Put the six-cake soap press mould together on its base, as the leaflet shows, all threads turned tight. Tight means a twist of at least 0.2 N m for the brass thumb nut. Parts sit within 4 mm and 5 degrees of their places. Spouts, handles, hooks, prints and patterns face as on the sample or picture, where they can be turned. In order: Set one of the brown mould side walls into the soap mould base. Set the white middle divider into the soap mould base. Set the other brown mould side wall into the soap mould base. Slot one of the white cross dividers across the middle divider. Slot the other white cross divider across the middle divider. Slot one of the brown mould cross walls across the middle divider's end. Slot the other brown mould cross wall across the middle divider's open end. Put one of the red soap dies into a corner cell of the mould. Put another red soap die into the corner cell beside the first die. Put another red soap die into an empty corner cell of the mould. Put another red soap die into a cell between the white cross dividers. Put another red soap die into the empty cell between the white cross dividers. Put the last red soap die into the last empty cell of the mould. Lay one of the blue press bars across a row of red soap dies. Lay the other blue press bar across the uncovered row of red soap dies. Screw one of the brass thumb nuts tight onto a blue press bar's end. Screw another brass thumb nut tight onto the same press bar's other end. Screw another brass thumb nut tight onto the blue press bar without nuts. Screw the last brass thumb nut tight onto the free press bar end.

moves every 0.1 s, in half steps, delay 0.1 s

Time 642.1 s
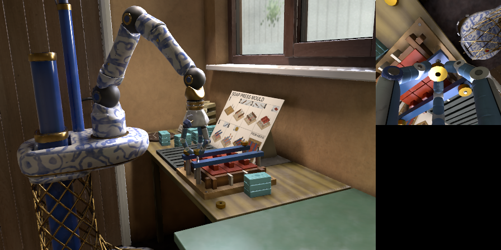C512 R504581527500600500435500576026t500479645i517510646m481511646e454465562

R500510500
R500510500e501504490
R500512500e499504487
R500512500e497504488
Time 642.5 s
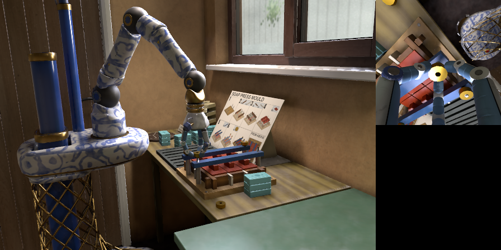C512 R504583527500600500435500576026t500479645i517510646m481511646e455466560

R498510501e498504489
R498510501
R500510500
R500510500
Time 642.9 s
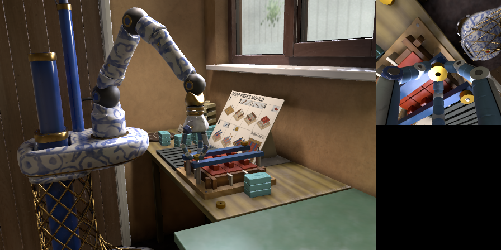C512 R504586527500600500435500576026t500479645i517510646m481511646e455467558

R500508500
R500498500
R500498500
Rm510493496
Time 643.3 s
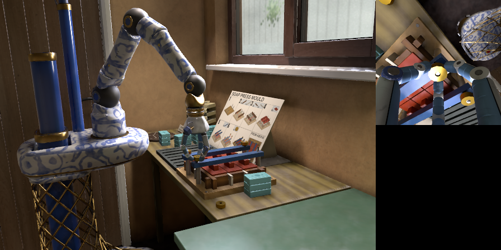C512 R504586527500600500435500576026t500479645i517510646m481511646e455467558

hold
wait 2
R500500500500508500500
R499500503500546500500
R499500503498586501500
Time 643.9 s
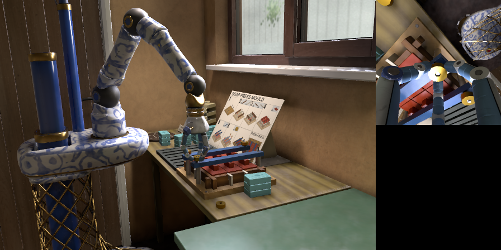C512 R504586527500600500446500584026t500479645i517510646m481511646e456467559

R499502503498608501500
R501502502500612500500
R501500502500612500500
R501500502498612501500
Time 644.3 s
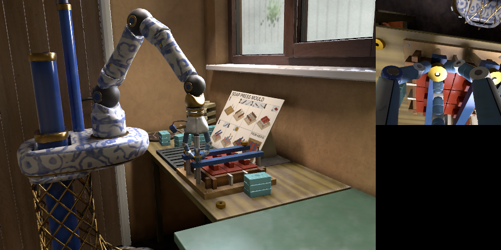C512 R504586528500600500522500598026t500478645i517509646m481510646e459467564

R501500502498614501500
R500500500500614500500
R502502499500614500500
R502502499500612500500e523510531
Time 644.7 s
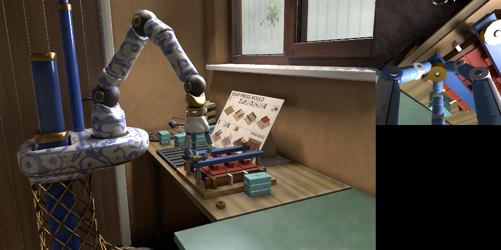C512 R505586528500600500586500550026t500478645i517509646m481510646e463468569

R502500499500612500500
R500500500500612500500
R499500498500612500500
R499500498500612500500
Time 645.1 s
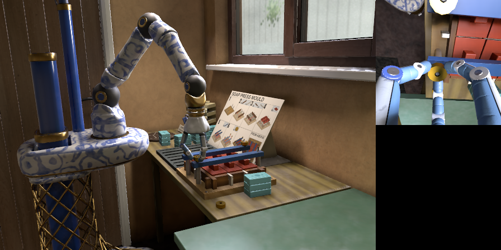C512 R505586528500600500596500472026t500479645i517510646m481511646e467470575

R499500498500612500500
R499502498501614502500
R499500498501614502500
R499500498498612501500e526520536
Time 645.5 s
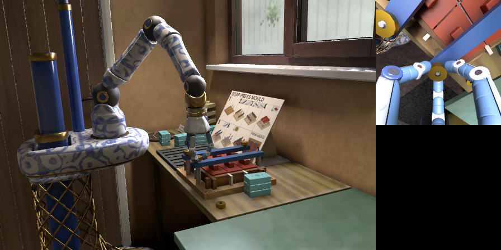C512 R505586527500600501545501410026t500478645i517509646m481511646e471473581

R497500499498612501500
R497502499500612500500
R497502499500612500500
R497500499500612500500
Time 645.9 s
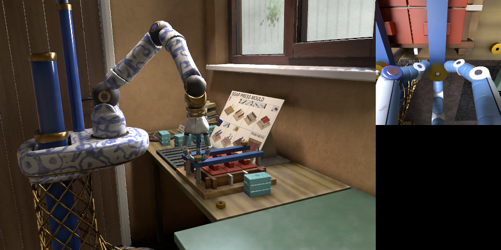C512 R505587527500600500466501406026t500478645i517509646m481510646e476477587

R497500499500614500500e524528532
R497500499500614500500
R498500501498612501500
R498500501498612501500
